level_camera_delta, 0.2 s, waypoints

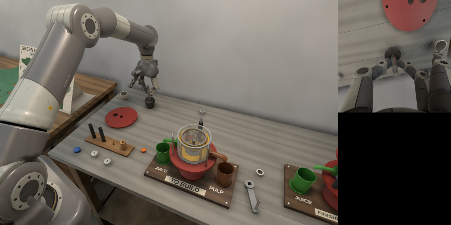R -121 553 898, -5 100 5, -77 -7 64, 9, tips 0 -19 175, 30 106 171, 0 14 178, -30 97 175. Base. Camera 658, -2 61 79, 100 3 0

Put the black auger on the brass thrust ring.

R500499500500500500491t500518492i500502499m500473486r500497502 B500500500
